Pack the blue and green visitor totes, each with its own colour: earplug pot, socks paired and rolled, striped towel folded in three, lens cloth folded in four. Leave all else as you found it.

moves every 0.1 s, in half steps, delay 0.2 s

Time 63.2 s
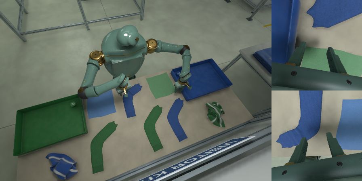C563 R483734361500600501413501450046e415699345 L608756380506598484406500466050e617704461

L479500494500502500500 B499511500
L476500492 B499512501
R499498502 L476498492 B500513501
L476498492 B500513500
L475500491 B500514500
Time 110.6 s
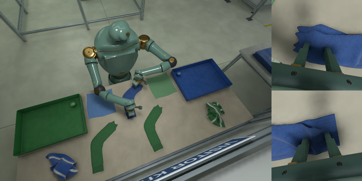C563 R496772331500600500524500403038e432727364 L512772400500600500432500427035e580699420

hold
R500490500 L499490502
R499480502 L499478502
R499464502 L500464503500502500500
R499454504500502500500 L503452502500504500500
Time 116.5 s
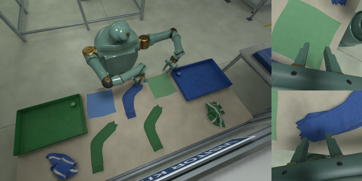C563 R513756400492599492431489428041e454700368 L576738423465590476443500582035e594697508

R511544516
R504544505499500502503
R499538502
R499530502500500500496e496530502
R499522502
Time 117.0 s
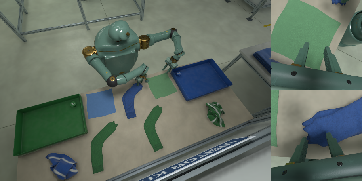C563 R517768405490599490431485429044e460706374 L576738423465590476443500582035e594697508

R500516500
R498510499
R500506500
hold
hold
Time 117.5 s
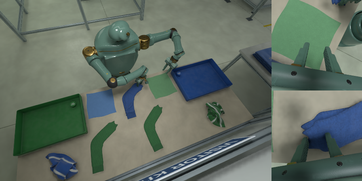C563 R517772405490599490431486429040e460711374 L576738423465590476443500582035e594697508

hold
R497504498500500500495
R494502495497500500500
R494502495497500500495
R494502495
R494500495499500502495
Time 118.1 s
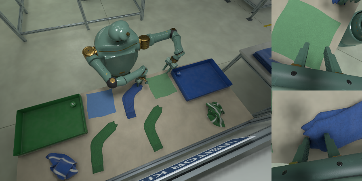C563 R516773404490599490431486429030e460711374 L576738423465590476443500582035e594697508

R494500495498500503500
R494500495498500503495
R494500495
R494498495499500502495
R494498495
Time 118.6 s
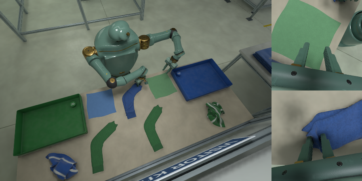C563 R515773403489599489431484429020e459710373 L576738423465590476443500582035e594697508

R494498495499500502495
R495498496
R497500498498500499497
R498500499
R500500500500500500500
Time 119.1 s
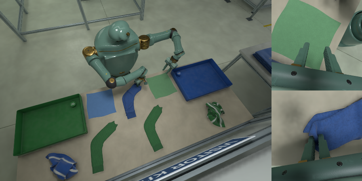C563 R514772402488599488431483429006e458710372 L576738423465590476443500582035e594697508

R500498500500500500497
hold
R499500502500500500500
R499500502
hold
R500500500500500500504
hold
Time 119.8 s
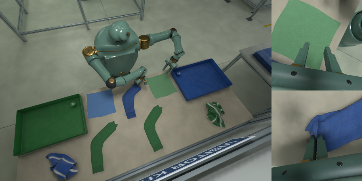C563 R514772402488599488431483430004e458710372 L576738423465590476443500582035e594697508

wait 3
R498496499502500497500
R497490498506500495500
R494484495509500492500
R494480495511500489500
R492480494514500485500
R492482494517500485500
